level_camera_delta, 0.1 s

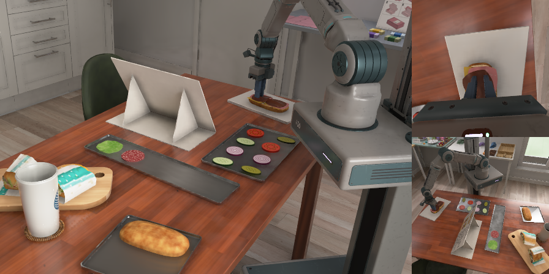R 250 668 1729, -1 100 0, 68 1 74, 15. Base. Camera 717, 2 45 89, 100 -5 0

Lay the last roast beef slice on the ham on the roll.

R499494502500500500500 B500500500
